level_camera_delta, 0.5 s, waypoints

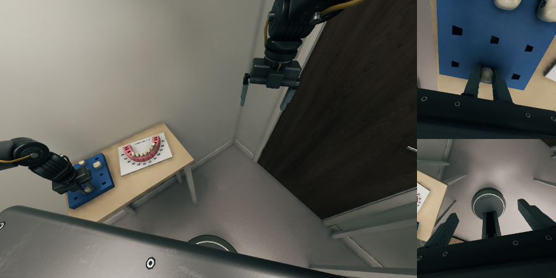R 166 278 371, 0 100 0, 98 0 -18, 110. L -541 653 247, 0 100 -1, 81 1 59, 22. Base. Camera 700, 0 77 64, 100 0 0

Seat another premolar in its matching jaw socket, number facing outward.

R501500499 L514434521500500500497 B500500500
